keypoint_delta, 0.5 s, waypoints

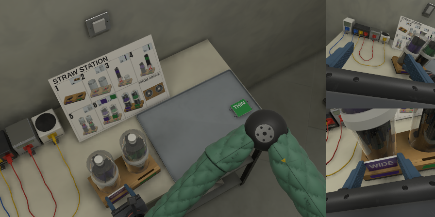R -185 1333 380, -52 42 74, 82 0 58, 69. L -314 1162 113, -42 12 90, 90 -8 43, 110. Base. Camera 1407, -1 88 48, 100 2 0

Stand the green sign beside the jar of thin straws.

R501498497490501493511501508 L500500500500500500500500500 B500500500
